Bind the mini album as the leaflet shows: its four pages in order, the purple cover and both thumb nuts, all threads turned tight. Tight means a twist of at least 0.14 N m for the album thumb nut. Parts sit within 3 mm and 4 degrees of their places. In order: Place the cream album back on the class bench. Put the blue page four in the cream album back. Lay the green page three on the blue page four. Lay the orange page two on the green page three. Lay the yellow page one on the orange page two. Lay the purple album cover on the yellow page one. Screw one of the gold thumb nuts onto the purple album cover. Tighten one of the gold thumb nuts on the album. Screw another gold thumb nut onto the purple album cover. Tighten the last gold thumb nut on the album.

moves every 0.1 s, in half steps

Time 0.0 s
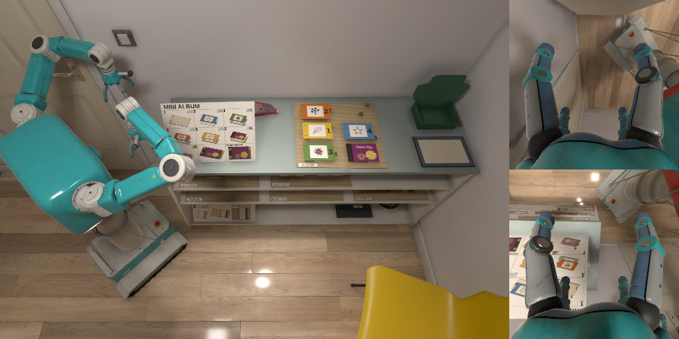C560 R389768438499600500428499569126t500427623i572500623m500572623r428500623e437727384 L344771516500600500571500430126t500573623i573500623m500427623r427500623e275730539

R499498499 L499498499
E491502
E468507
E435514
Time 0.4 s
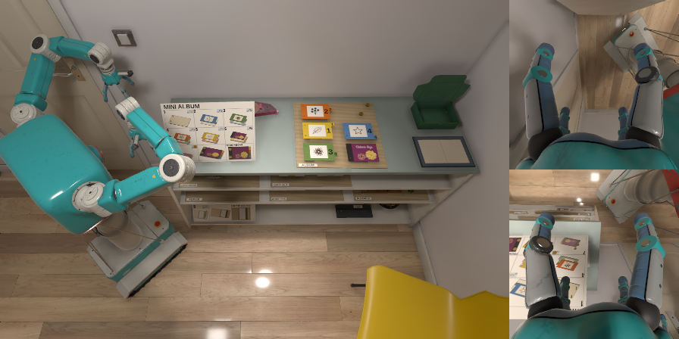C560 R389768438499600500428499569126t500427623i572500623m500572623r428500623e437727384 L344771516500600500571500430126t500573623i573500623m500427623r427500623e275730539

E402522
E377527
E364530
E366530
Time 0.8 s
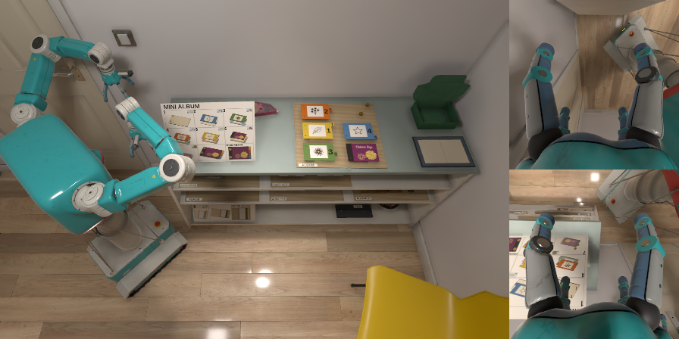C560 R389768438499600500428499569126t500427623i572500623m500572623r428500623e437727384 L344771516500600500571500430126t500573623i573500623m500427623r427500623e275730539

E381526
E409520
E445512
hold
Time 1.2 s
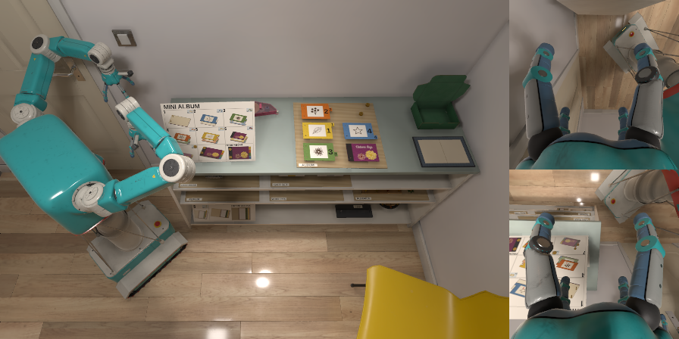C560 R389768438499600500428499569126t500427623i572500623m500572623r428500623e437727384 L344771516500600500571500430126t500573623i573500623m500427623r427500623e275730539

hold
hold
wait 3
E501500
E514499
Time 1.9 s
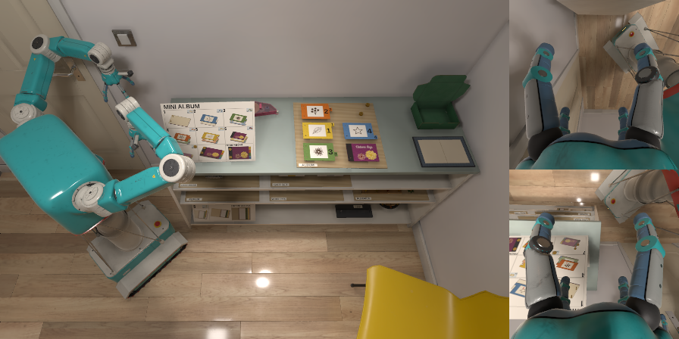C560 R389768438499600500428499569126t500427623i572500623m500572623r428500623e437727384 L344771516500600500571500430126t500573623i573500623m500427623r427500623e275730539

E539498
E572496
E604494
E629492
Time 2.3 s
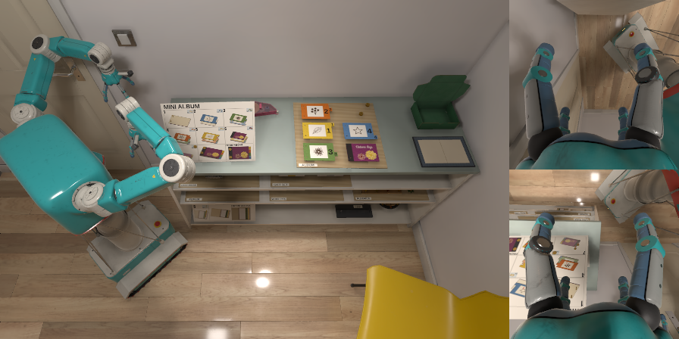C560 R389768438499600500428499569126t500427623i572500623m500572623r428500623e437727384 L344771516500600500571500430126t500573623i573500623m500427623r427500623e275730539

E646491
E654491
E651491
E638492
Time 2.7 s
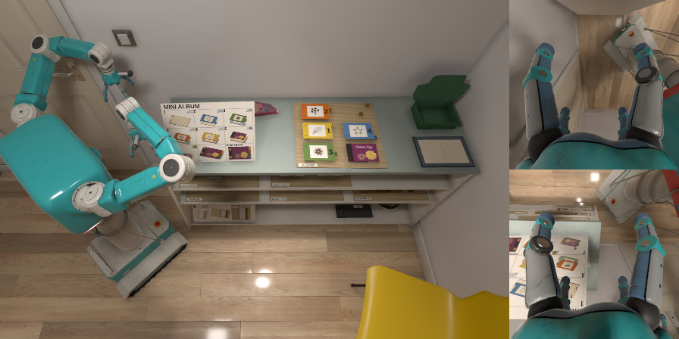C560 R389768438499600500428499569126t500427623i572500623m500572623r428500623e437727384 L344771516500600500571500430126t500573623i573500623m500427623r427500623e275730539

E615493
E585495
E550497
hold
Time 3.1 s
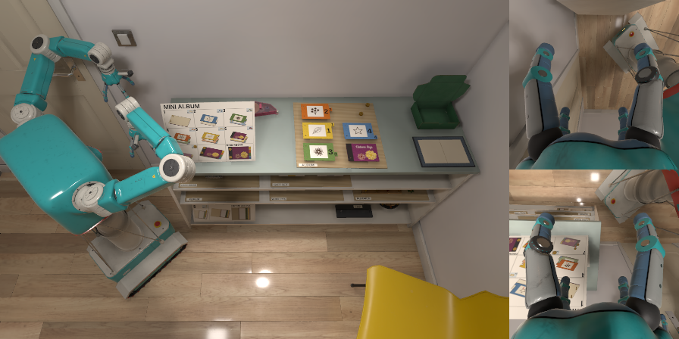C560 R389768438499600500428499569126t500427623i572500623m500572623r428500623e437727384 L344771516500600500571500430126t500573623i573500623m500427623r427500623e275730539

hold
hold
hold
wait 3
B492500500
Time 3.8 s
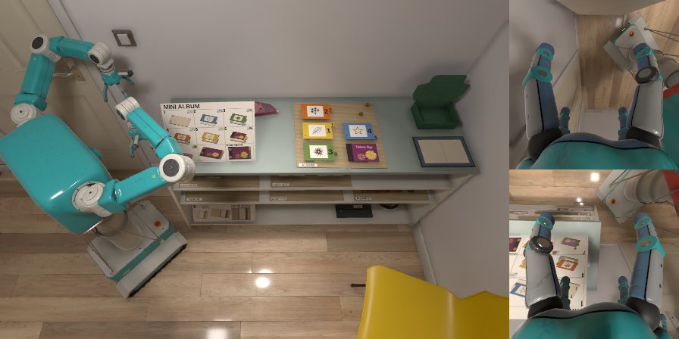C560 R389768438499600500428499569126t500427623i572500623m500572623r428500623e437727384 L344771516500600500571500430126t500573623i573500623m500427623r427500623e275730539

B479500500
B467500500
B456500501
B447500501
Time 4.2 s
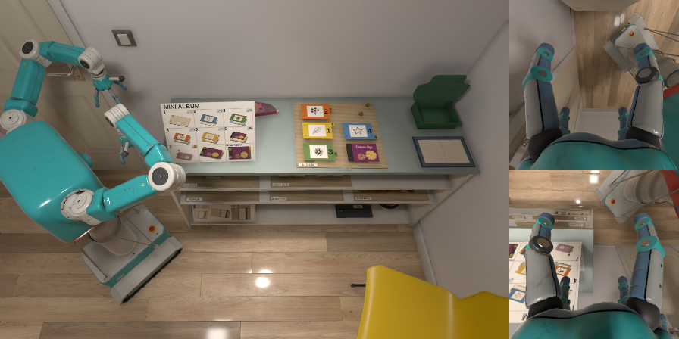C560 R380768428499600500428499569126t500427623i572500623m500572623r428500623e427727374 L334771506500600500571500430126t500573623i573500623m500427623r427500623e266730529

B442500501
B441500501
B443500501
B448500502
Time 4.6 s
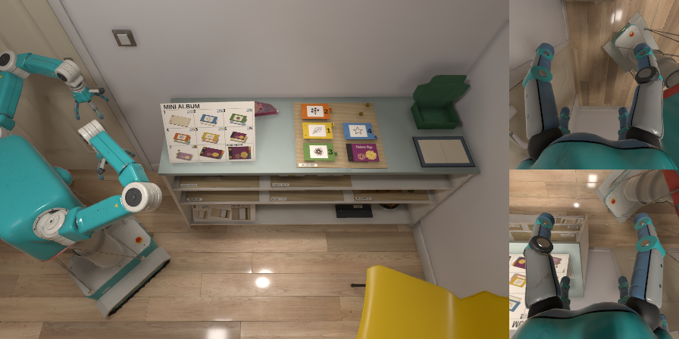C560 R362768410499600500428499569126t500427623i572500623m500572623r428500623e410727356 L317771488500600500571500430126t500573623i573500623m500427623r427500623e248730511

B459500502
B472500502
B486500501
B495500497
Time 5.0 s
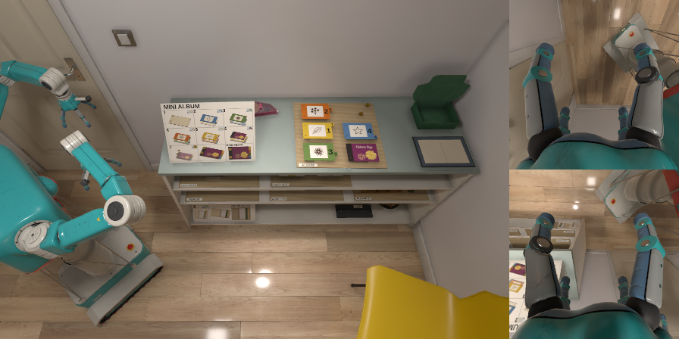C560 R353768401499600500428499569126t500427623i572500623m500572623r428500623e401727348 L308771479500600501572500430126t500573623i573500623m500427623r427500623e239730502

B499500489
B501500477
L498496496 B501499464
L501496497 B501498455
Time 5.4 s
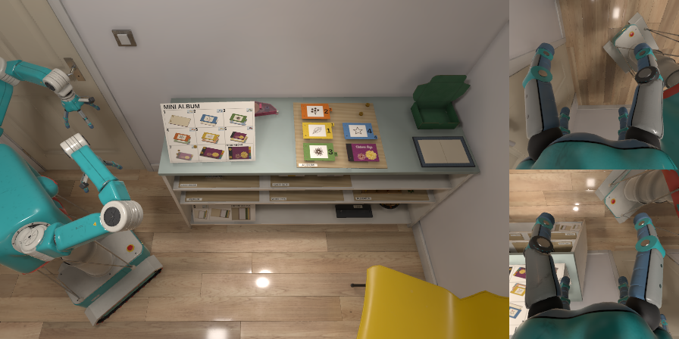C560 R354768397499600500431499573126t500427623i572500623m500572623r428500623e399727341 L313771477500600500568500426126t500573623i573500623m500427623r427500623e246730504

R501498497 B501497448
L502498499 B501496440
B501494435
B500491431
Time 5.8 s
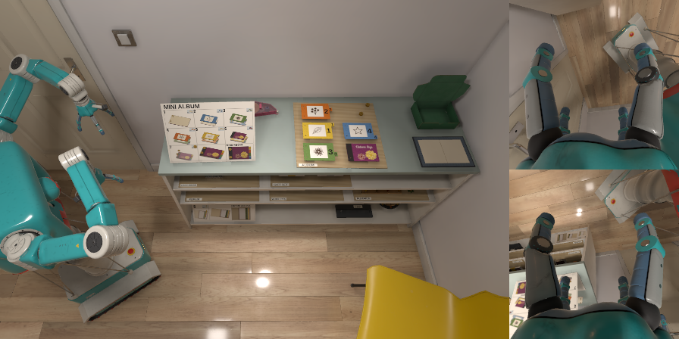C560 R357768384499600500445499584126t500427623i572500623m500572623r428500623e391727320 L330771470500600500554500416126t500573623i573500623m500427623r427500623e269730508

B500489428
B500486426
L501498499 B499484426
R500498497 B499481428
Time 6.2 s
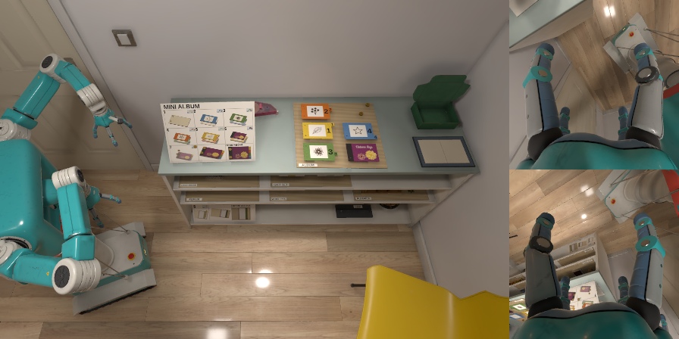C560 R357768368499600501463499593126t500427623i572500623m500572623r428500623e376727297 L349771458500600500535500406126t500573623i573500623m500427623r427500623e300730507

B499478426
B498475431
B497472436
B498470439
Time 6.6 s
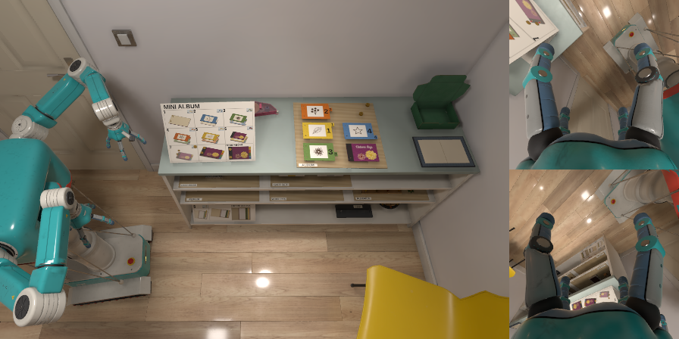C560 R354768350500600501488499599126t500427623i572500623m500572623r428500623e356727278 L368771439500600500511500401126t500573623i573500623m500427623r427500623e330730500

B498467445
B497465458
R499496504 L497498503 B496463464
B496461466
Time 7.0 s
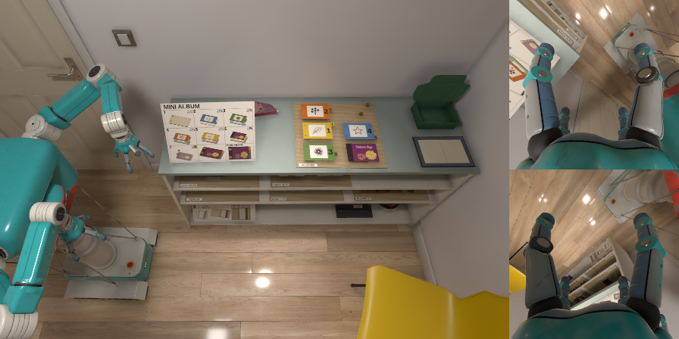C560 R350768340500600501502499600126t500427623i572500623m500572623r428500623e342727268 L378771426500600500496500400126t500573623i573500623m500427623r427500623e348730492

B497460468
B498459475
B500458488
L497496503 B507457494
